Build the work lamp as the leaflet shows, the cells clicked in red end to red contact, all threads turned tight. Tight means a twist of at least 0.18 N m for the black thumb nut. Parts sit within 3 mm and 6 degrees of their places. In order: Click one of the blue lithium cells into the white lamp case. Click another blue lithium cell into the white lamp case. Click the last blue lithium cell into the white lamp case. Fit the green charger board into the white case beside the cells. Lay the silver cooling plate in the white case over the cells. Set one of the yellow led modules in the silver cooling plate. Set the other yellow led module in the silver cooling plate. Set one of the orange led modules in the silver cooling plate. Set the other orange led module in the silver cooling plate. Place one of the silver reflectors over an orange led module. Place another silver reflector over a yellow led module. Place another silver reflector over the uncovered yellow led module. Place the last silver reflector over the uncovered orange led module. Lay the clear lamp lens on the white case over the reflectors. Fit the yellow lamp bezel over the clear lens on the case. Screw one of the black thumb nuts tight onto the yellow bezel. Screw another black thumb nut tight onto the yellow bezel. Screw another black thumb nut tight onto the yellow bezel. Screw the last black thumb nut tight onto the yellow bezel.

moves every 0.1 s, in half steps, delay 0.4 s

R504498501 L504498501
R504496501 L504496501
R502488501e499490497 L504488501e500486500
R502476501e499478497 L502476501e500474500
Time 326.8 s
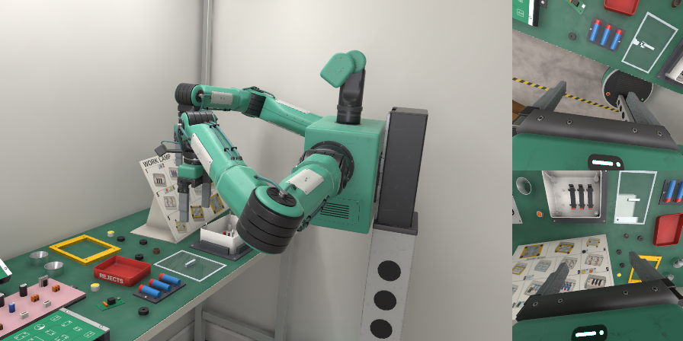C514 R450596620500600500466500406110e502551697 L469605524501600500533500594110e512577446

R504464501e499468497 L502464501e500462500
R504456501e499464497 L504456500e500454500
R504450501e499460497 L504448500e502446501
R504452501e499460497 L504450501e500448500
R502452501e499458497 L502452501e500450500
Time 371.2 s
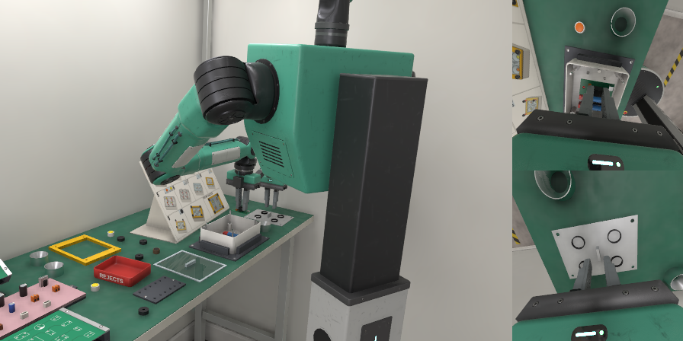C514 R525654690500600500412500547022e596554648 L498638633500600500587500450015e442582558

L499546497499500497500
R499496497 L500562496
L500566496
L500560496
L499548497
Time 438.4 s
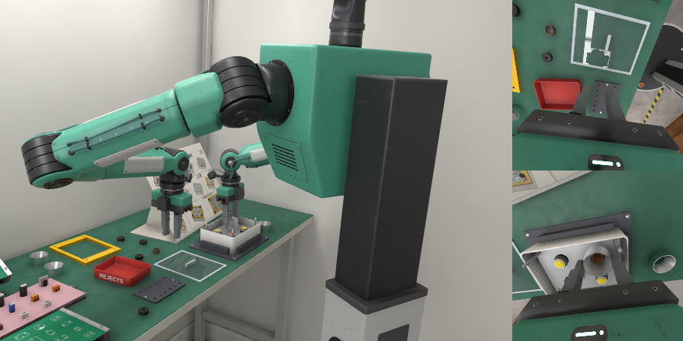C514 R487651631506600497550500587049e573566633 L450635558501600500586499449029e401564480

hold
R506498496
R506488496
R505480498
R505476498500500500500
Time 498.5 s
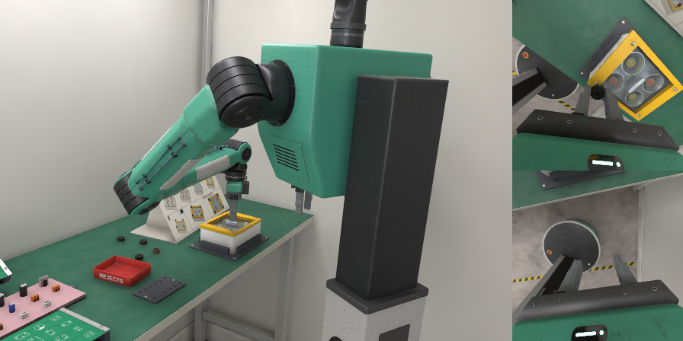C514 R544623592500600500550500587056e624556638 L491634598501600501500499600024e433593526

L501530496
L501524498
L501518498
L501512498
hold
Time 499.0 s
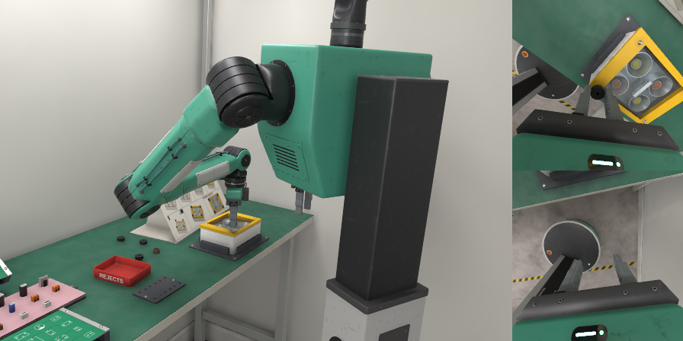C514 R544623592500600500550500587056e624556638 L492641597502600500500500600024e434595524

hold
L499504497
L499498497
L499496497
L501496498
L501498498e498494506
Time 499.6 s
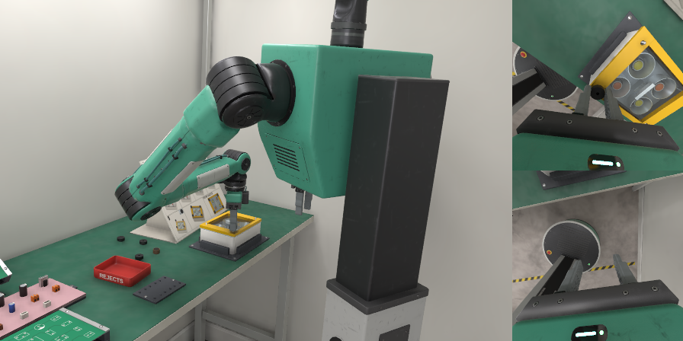C514 R544623592500600500550500587056e624556638 L492642597502600500500500600024e435595523

L501502498
L499506497
L499510497
L499508497
hold
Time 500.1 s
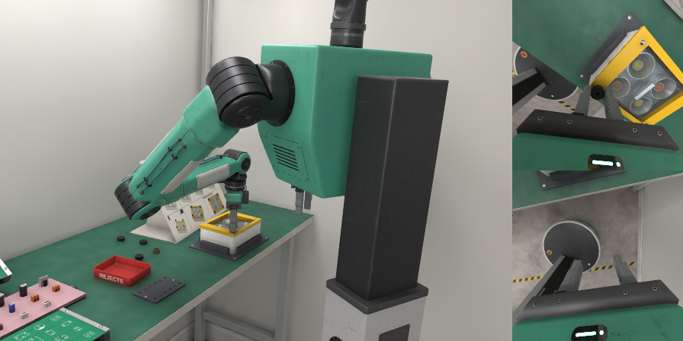C514 R544623592500600500550500587056e624556638 L492642597502600500500500600024e434595524

hold
L499502497500544500500
L500502496500588500500
L498502495500606500500e472458523
L497502497502610501500
L497504497502610501500
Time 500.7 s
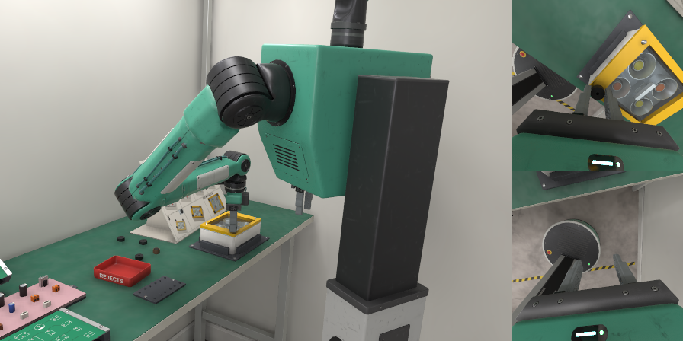C514 R544623592500600500550500587056e624556638 L492643597502600500500500600024e435595523

L497504497502610501500e477460521
L499504497503610499500
L499504497503610499500
L499504497503610499500
L499504497503610499500e486460520
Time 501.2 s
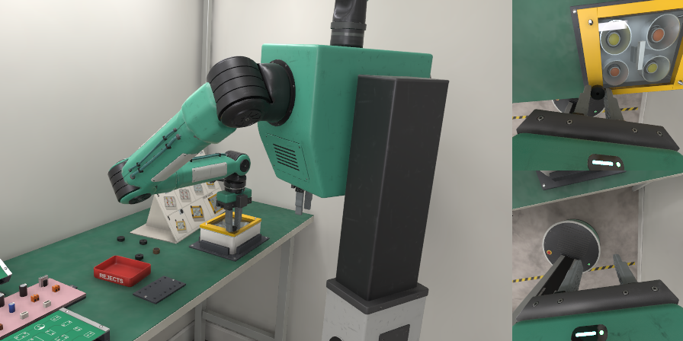C514 R544623592500600500550500587056e624556638 L492643597502600499584499554024e427583530

L499504497503610499500
L499504497502610501500
L499502497502610501500
L499502497502610501500
L499502497503610499500e493464519
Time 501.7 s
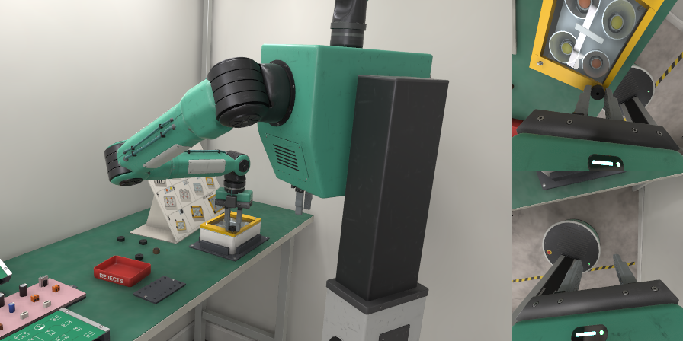C514 R544623592500600500550500587056e624556638 L492643597502600500591498460024e423573535

L499502497503610499500
L499502497502610501500
L499502497504610501500
L499502497504610500500e499466519
L499502497504610500500
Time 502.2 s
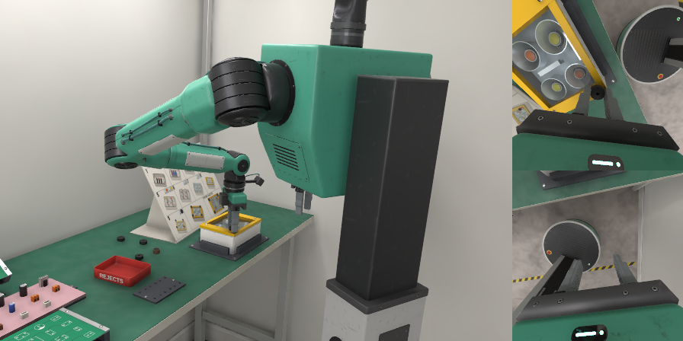C514 R544623592500600500550500587056e624556638 L492644597503600499516499401024e421564540

L499502497504610501500
L499502497504610501500
L499502497502610501500
L499502497502610501500
L500502496503610499500e504470517
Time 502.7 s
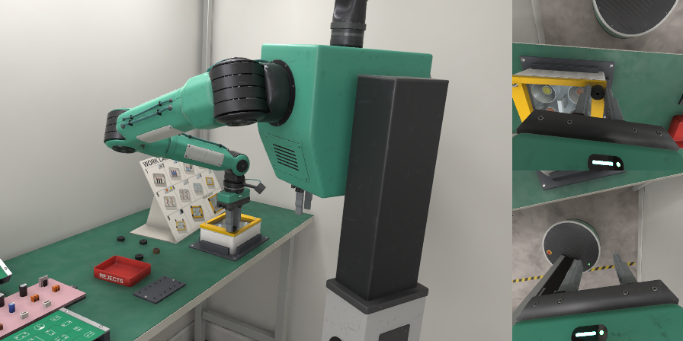C514 R544623592500600500550500587056e624556638 L492644597502600499426501433024e421556544

L500502496503602499500
L500502496502566501500
L499502497500526500500
hold
hold
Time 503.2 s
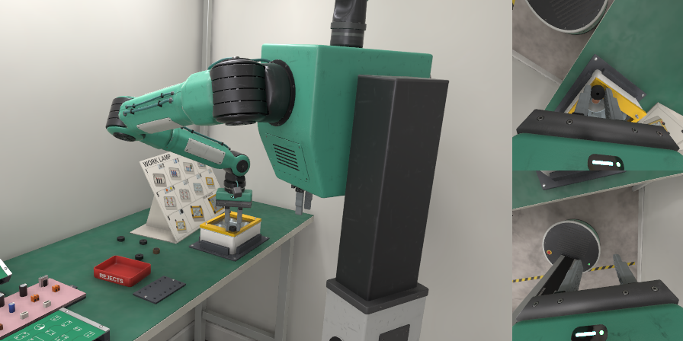C514 R544623592500600500550500587056e624556638 L492644597502600500403502525024e422548549

L499498497
hold
hold
hold
hold
hold
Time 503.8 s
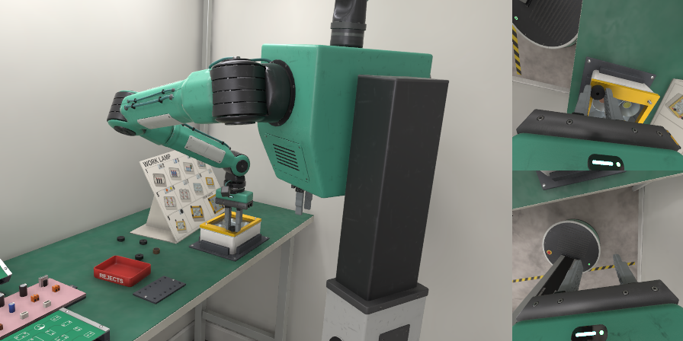C514 R544623592500600500550500587056e624556638 L492644597502600499410502544024e422548549

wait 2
L499498497500492500510
L499500497500456500500
L500502496500418500500
L500502496500398500500
L499500497498392499500
L501498498498392499500e499526487
L501498498498394499500
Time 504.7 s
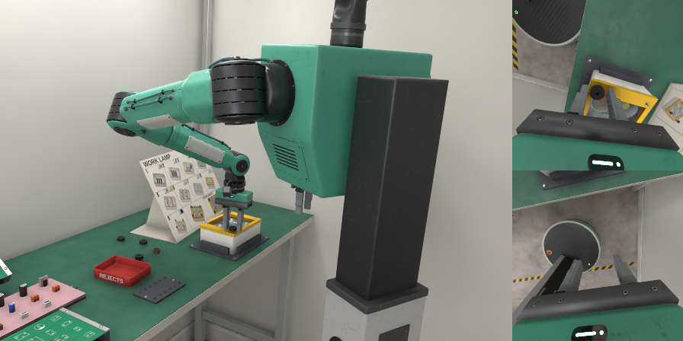C514 R544623592500600500550500587056e624556638 L492644597502600499403502524034e422550548

L501498498500394500500
L500500496499392502500
L500500496497392501500e503530486
L501498498498394499500
L500498500500392500500
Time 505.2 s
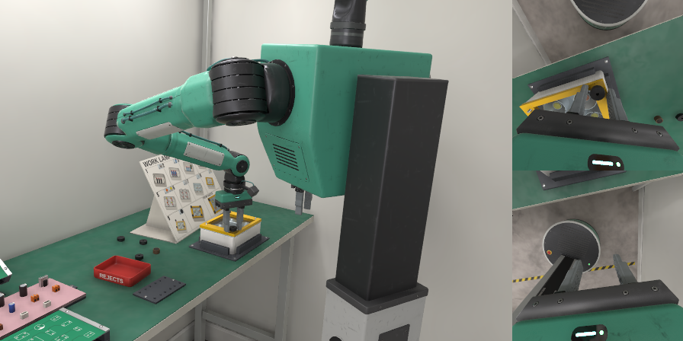C514 R544623592500600500550500587056e624556638 L492644597503600499425502433034e421558543

L501498498500392500500
L501498498500394500500e506530485
L501498496498394499500
L501500498498392499500
L501500498498394499500
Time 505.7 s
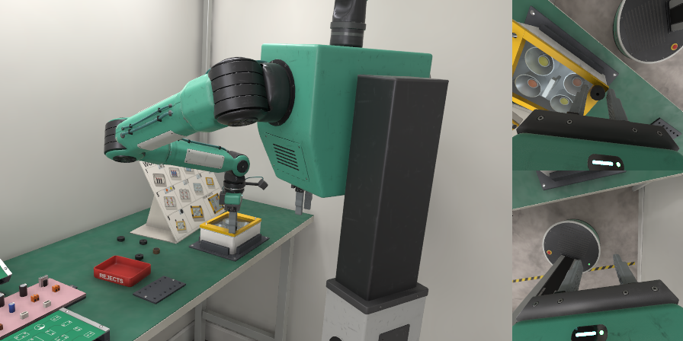C514 R544623592500600500550500587056e624556638 L492644597502600500514500401034e422567538

L499498497497394501500e510532485
L499498497497392501500
L501498498500392500500
L501498498500394500500e515534482
L501498498499394502500
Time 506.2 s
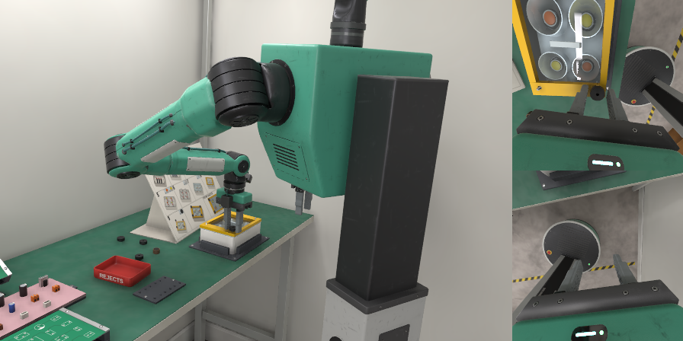C514 R544623592500600500550500587056e624556638 L492644597503600500590497456034e424575534

L501500498499394502500
L501500496498394499500e520538482
L501498498498394499500
L501498498500394500500
L499498497499400502500
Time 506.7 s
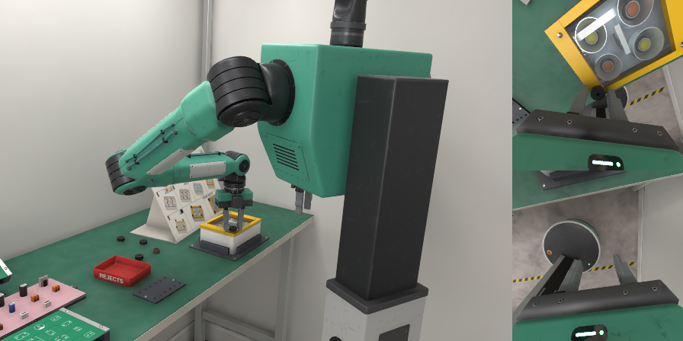C514 R544623592500600500550500587056e624556638 L492644597502600500587499550034e428585529

L500498496499436502500e517520489
L501500498500476500500
hold
hold
hold
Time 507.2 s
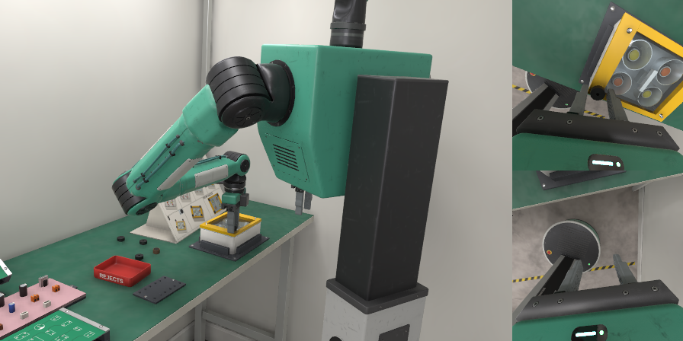C514 R544623592500600500550500587056e624556638 L492643597502600499512501599034e434594524

hold
L501496498
hold
hold
L501498496
hold
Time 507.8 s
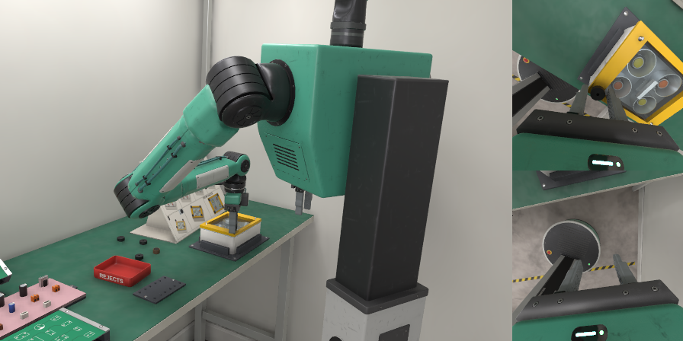C514 R544623592500600500550500587056e624556638 L492644597502600499508500600034e434594524

hold
L499498497502544501466
L499498497502588501500
L498498499502606501500e471458525
L499498497503606499500
L499498497503606499500
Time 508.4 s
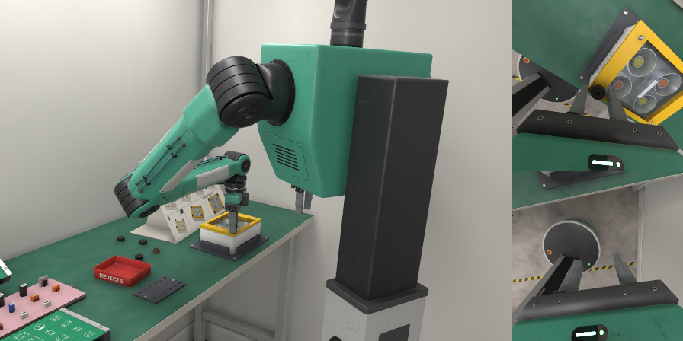C514 R544623592500600500550500587056e624556638 L492643597502600500511500599034e433593524

L501498498502606501500e481458523
L501498498503608499500
L500498500503608499500
L500498500503608499500
L501498498503606499500
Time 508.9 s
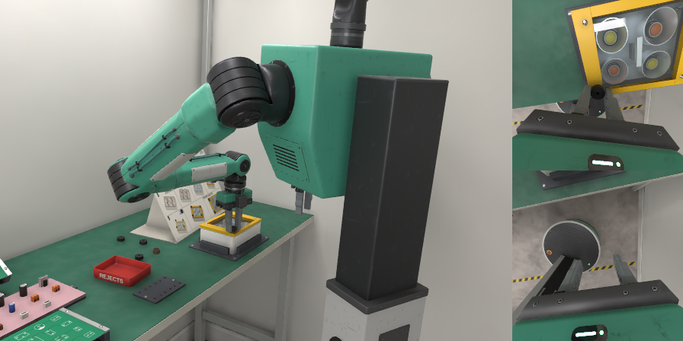C514 R544623592500600500550500587056e624556638 L492644597502600500582499557025e428585529

L501498498503606499500e488462521
L501498498503608499500
L501498498503608499500
L501498498503608499500
L503498497502608501500e496464522
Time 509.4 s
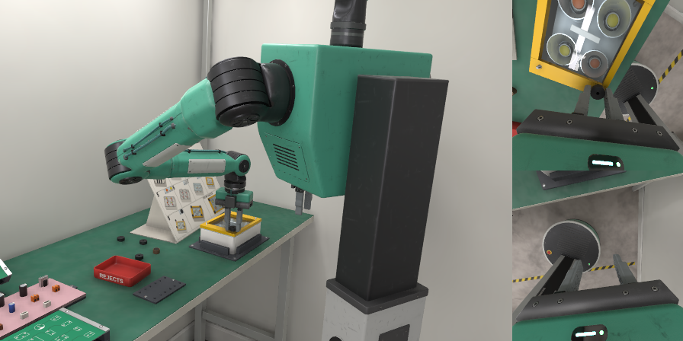C514 R544623592500600500550500587056e624556638 L492644597502600500589498454025e423573535

L503498497502606501500
L503498497502606501500
L501498496503608499500
L502498494504608500500e498466516
L502498494504606500500
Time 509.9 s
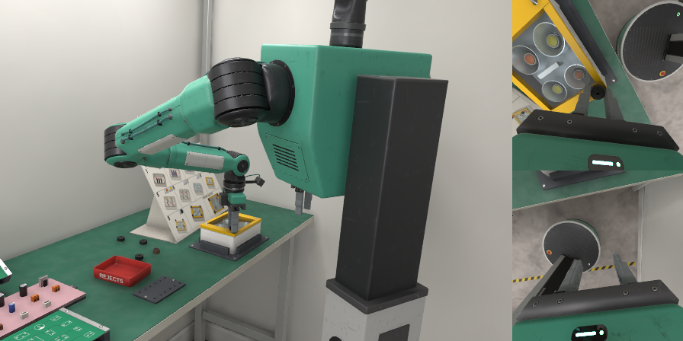C514 R544623592500600500550500587056e624556638 L492644597502600499511499401025e421564540

L502498494503608499500
L502498494503608499500
L502498494503608499500
L502498494503608499500
L502498494501608498500e504470517
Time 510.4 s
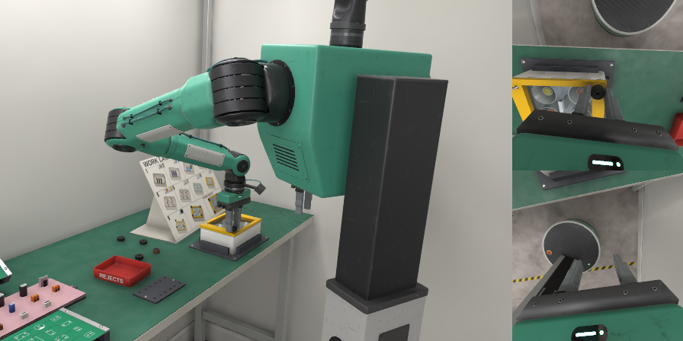C514 R544623592500600500550500587056e624556638 L492644597502600500424501435025e421555545

L500498494500600500500
L500498494500564500500
L500498496500524500500
hold
hold
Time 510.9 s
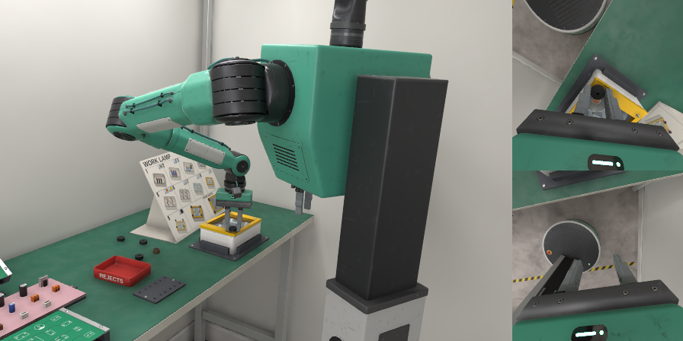C514 R544623592500600500550500587056e624556638 L492644597502600500404502527025e422548549

L500498496500454500510
L500498496500410500509
L500498496498392499500
L499500497498390499500e497526486
L499500497500390500500
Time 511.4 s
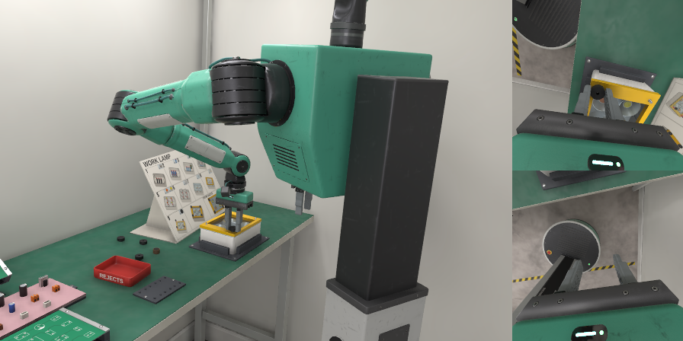C514 R544623592500600500550500587056e624556638 L492644597502600500409502542027e422548549

L501498498500392500500
L501498498498392499500
L499498497498390499500
L499500497499390502500
L501500498499390502500e503528486
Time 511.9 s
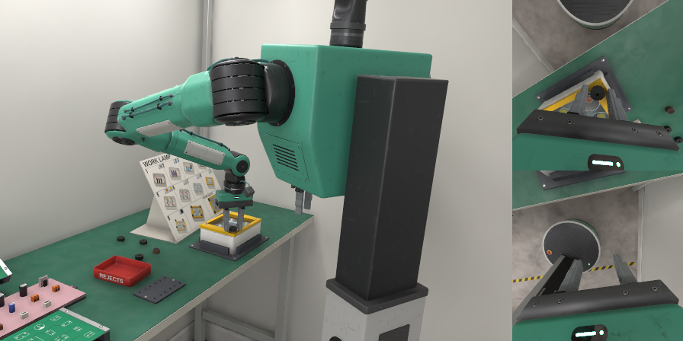C514 R544623592500600500550500587056e624556638 L492644597502600500415502448034e421556544

L501498498498390499500
L501498498498390499500
L501500498498392499500
L501498498500392500500e506530485
L499498497499390502500
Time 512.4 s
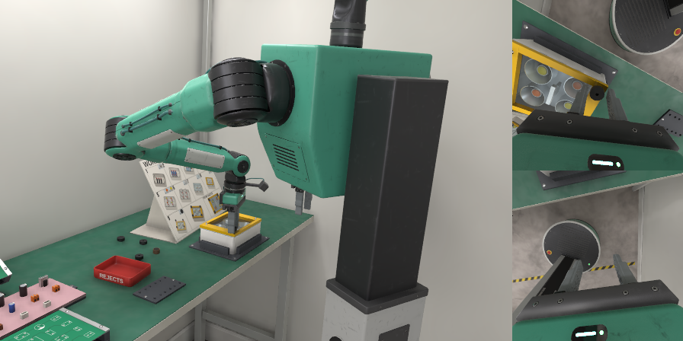C514 R544623592500600500550500587056e624556638 L492644597502600500498500400034e421564540

L501498498498392499500
L501500498498392499500
L499500497498390499500
L501500496499390502500e513534484
L501498496499390502500
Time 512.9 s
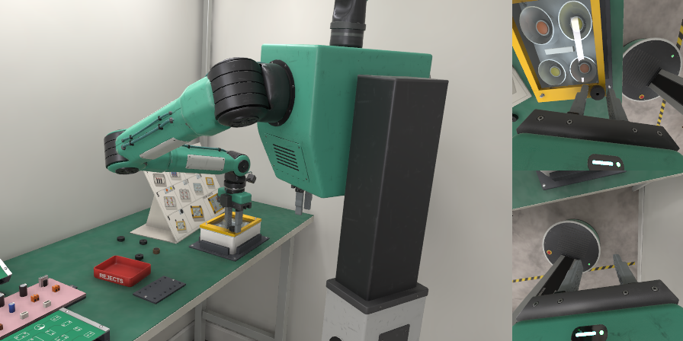C514 R544623592500600500550500587056e624556638 L492644597502600500583498444034e423573535

L501498498500392500500
L501498498498392499500
L501498498498392499500e522536483
L501498498499392502500
L499500497499390502500
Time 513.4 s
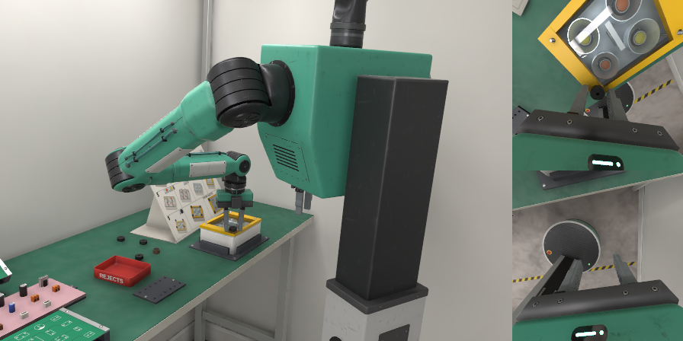C514 R544623592500600500550500587056e624556638 L492644597502600500592498539034e427584529

L501500498500398500500e527536480
L501500498500436500500
L501498498500476500500
hold
hold
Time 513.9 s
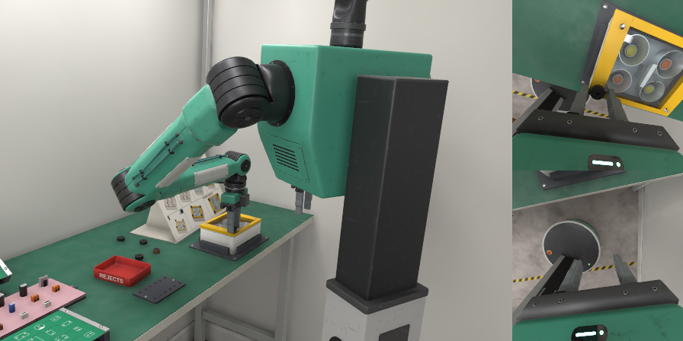C514 R544623592500600500550500587056e624556638 L492644597502600500518500598034e434594524

L499498497502544501466
L499498497502588501500
L499498497502608501500e471456525
L499498497502610501500
L501498498503610499500
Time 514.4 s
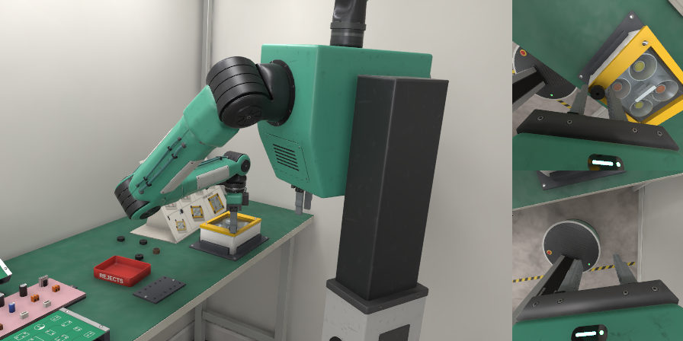C514 R544623592500600500550500587056e624556638 L492644597502600500501500600032e434594524

L501498498503610499500
L501498498503608499500e481458523
L501498498503608499500
L501498498503608499500
L501498498503610499500
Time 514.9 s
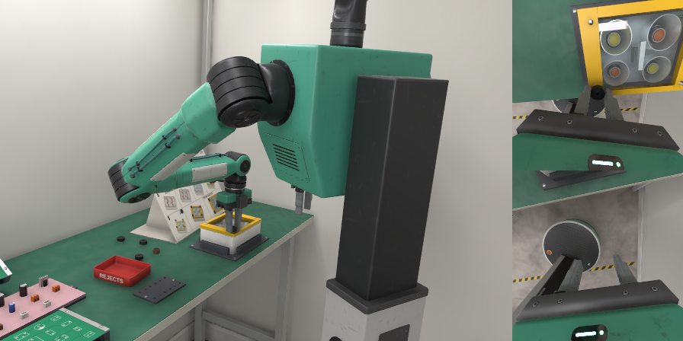C514 R544623592500600500550500587056e624556638 L492644597502600499584499555025e427583530

L501498498503610499500e488462521
L501498498503610499500
L501498498501608498500
L501498498501608498500
L501498498503610499500e495464519
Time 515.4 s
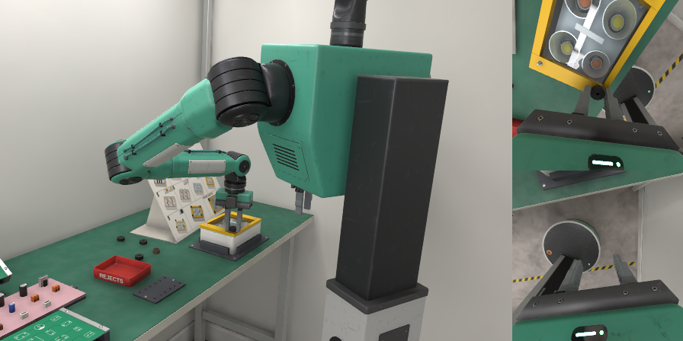C514 R544623592500600500550500587056e624556638 L492644597502600499591498459025e423573535

L501498498503610499500
L501498498502608501500
L501498496502610501500
L501498496504610501500e499466519
L501498496504608500500
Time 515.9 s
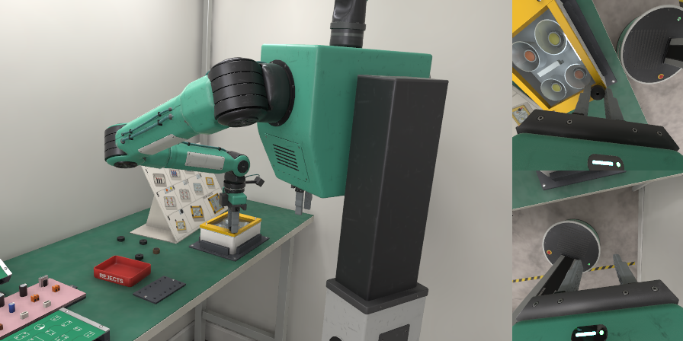C514 R544623592500600500550500587056e624556638 L492644597502600499516499401025e421564540

L501498496503608499500
L501498496503610499500
L501498496503610499500
L501498496503610499500e502470516
L501498496503608499500
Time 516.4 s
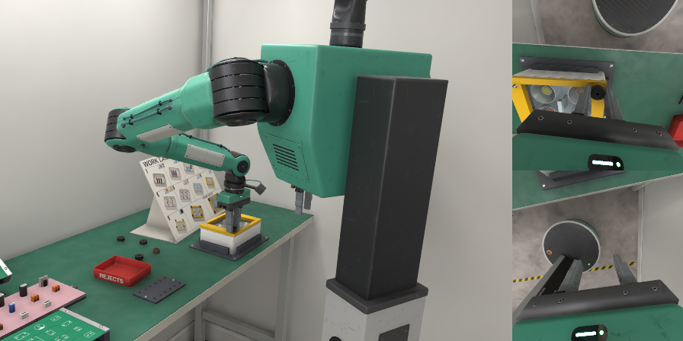C514 R544623592500600500550500587056e624556638 L492644597502600499426501433025e421556545

L501498496503602499500
L501498496501566498500
L500498496501526498500
hold
hold
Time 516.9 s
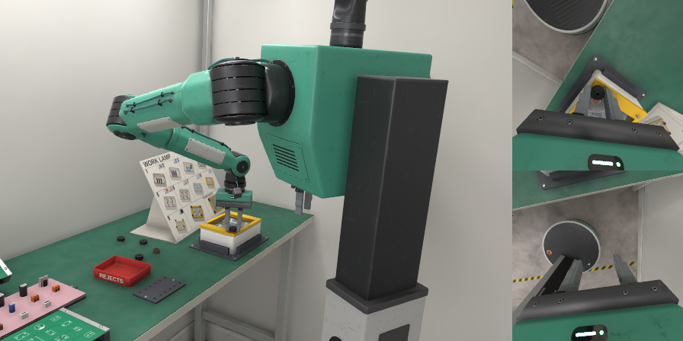C514 R544623592500600500550500587056e624556638 L492644597502600500403502525024e422548549

L500498496498454499510
L500498496498408499509e497518490
L501498498498386499500
L498498499498386499500
L499500497498388499500
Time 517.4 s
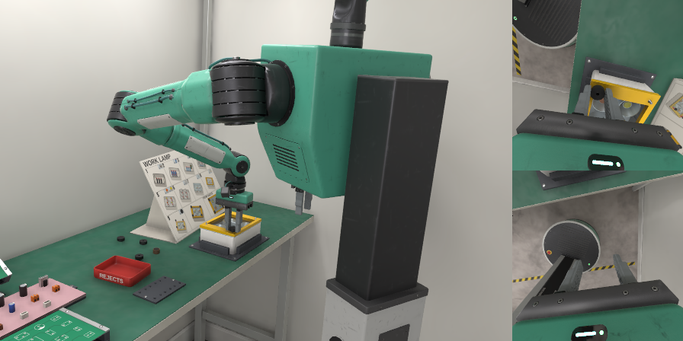C514 R544623592500600500550500587056e624556638 L492644597502600500409502542024e422548549

L499498497500388500500
L501498498500388500500
L501498498498388499500e501530485
L501500498497388501500
L501500498499388502500
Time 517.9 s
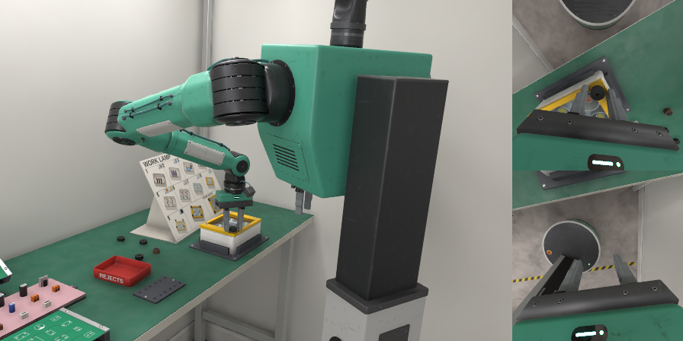C514 R544623592500600500550500587056e624556638 L492644597502600499416502445033e421556544

L499500497500388500500
L499498497498388499500e503532482
L501498498498388499500
L501498498500388500500
L501498496500388500500
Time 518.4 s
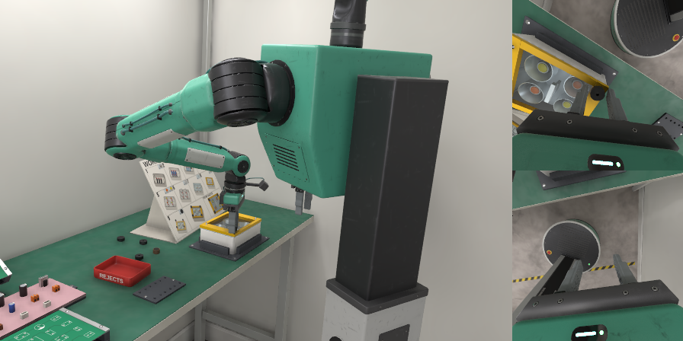C514 R544623592500600500550500587056e624556638 L492644597502600500493500400033e421563541

L501498496498386499500e510532485
L501500498497386501500
L500500500497388501500
L501500498500388500500
L501498498500388500500
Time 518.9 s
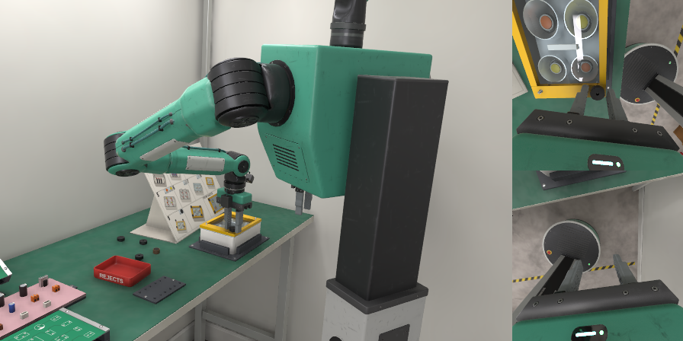C514 R544623592500600500550500587056e624556638 L492644597502600500587498451033e423574534

L500498496498388499500e518536481
L499498497498388499500
L501498498499388502500
L501498498499388502500e527540480
L501498498500388500500
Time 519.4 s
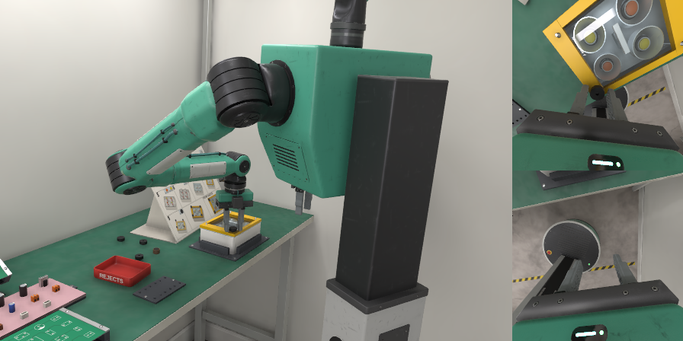C514 R544623592500600500550500587056e624556638 L492644597502600500587498550033e428584529

L499500497500394500500
L501500496500432500500e519522490
L501498498500474500500
hold
hold
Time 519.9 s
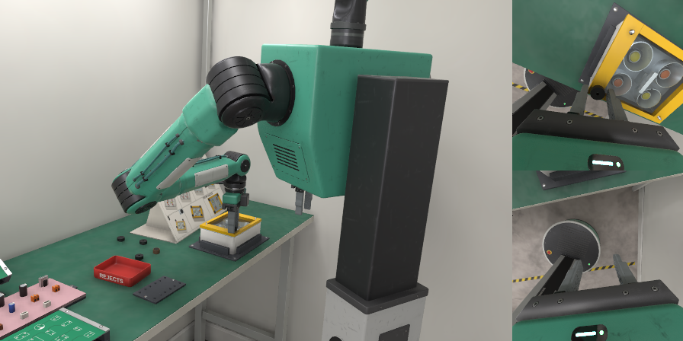C514 R544623592500600500550500587056e624556638 L492644597503600500503500600033e435595523

L501498498502546501467
L501498498502592501500
L499498497502612501500
L499498497502612501500e471454525
L501498498502612501500
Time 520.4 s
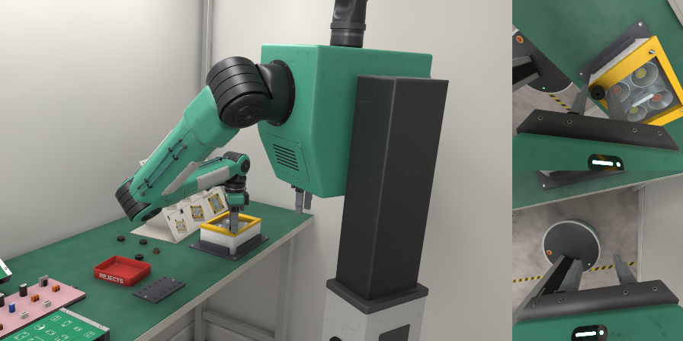C514 R544623592500600500550500587056e624556638 L492644597503600500485501599032e434595523

L501498498503614499500
L501498498503612499500
L501498498503612499500e481458523
L501498498503612499500
L501498498503612499500
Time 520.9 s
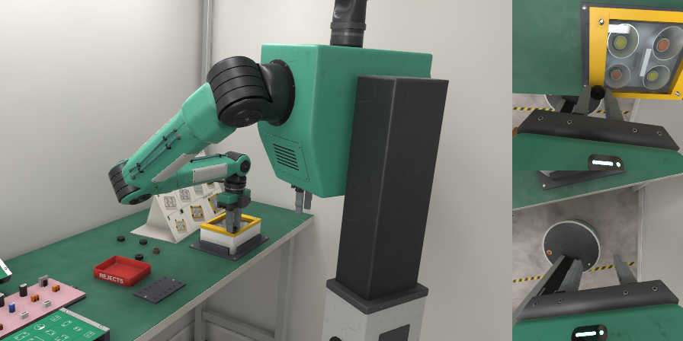C514 R544623592500600500550500587056e624556638 L492644597502600499576499565024e428584529

L501498498503612499500
L501498498503612499500e488460521
L501498498503614499500
L501498498503612499500
L501498498503612499500
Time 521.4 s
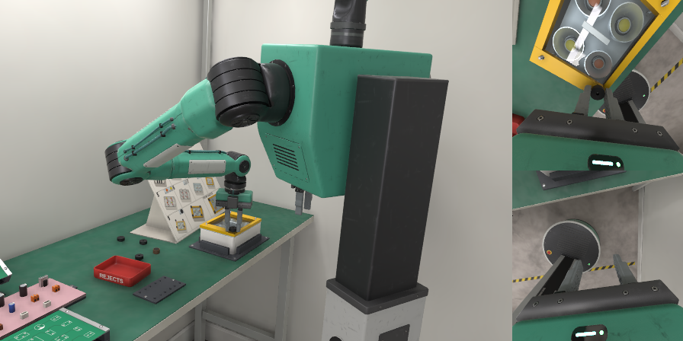C514 R544623592500600500550500587056e624556638 L492644597501600499595498469024e424574535

L501498498503614499500
L501498498502614501500e498464521
L501498498502612501500
L501498496503612499500
L501498496503612499500e499466519
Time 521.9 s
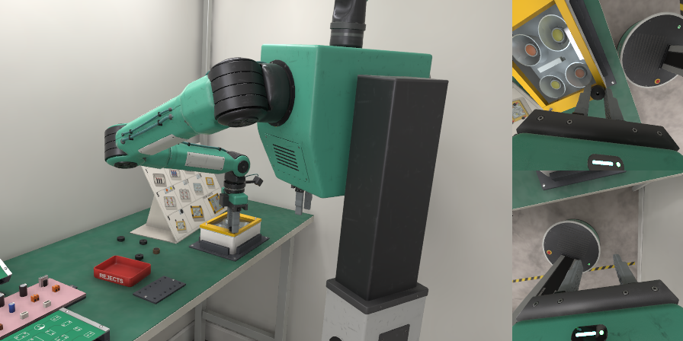C514 R544623592500600500550500587056e624556638 L492644597502600500533499406024e422566539

L501498496504614500500
L501498496504614500500
L501498496503612499500
L501498496503612499500
L501498496503612499500e504468517
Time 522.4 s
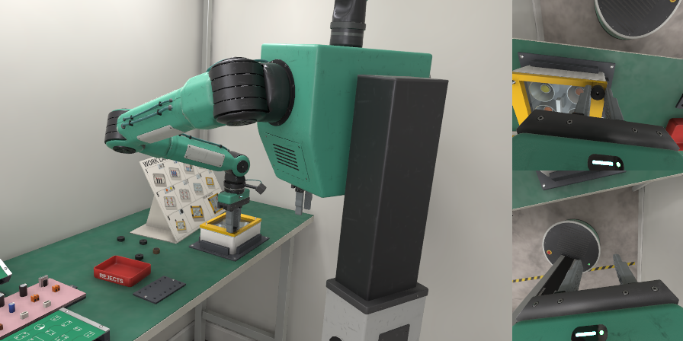C514 R544623592500600500550500587056e624556638 L492644597502600499429500430024e421555545

L501498496503604499500
L501498496501566498500
L500498496501526498500
hold
hold
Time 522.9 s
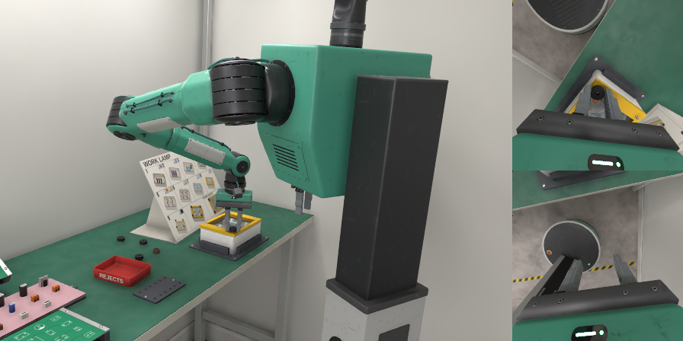C514 R544623592500600500550500587056e624556638 L492644597502600499403502524024e422547549

L500498496500456500510
L500498496498412499509
L499498497498394499500
L500498500500392500500
L500500500500394500500e497526486
